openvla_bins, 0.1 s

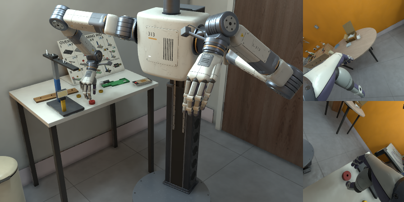R -341 -35 1835, 0 90 44, -30 42 -86, 52, tips 15 13 124, 24 80 125, 7 80 126, -10 40 66, -21 39 60. L 127 1 912, 0 90 45, 53 -38 76, 96, tips 15 12 123, 21 -106 124, 4 -106 125, -13 -107 122, -28 -104 102. Base. Camera 841, 0 -90 -45

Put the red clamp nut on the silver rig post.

128 134 131 128 128 128 138 128 128 128 128 128 128 128 128 128 128 128 128 128 128 128 128 128 128 128 128 128 255 128 128 128 128 128 128 128 128 128 128 128 128 128 128 128 128 128 128
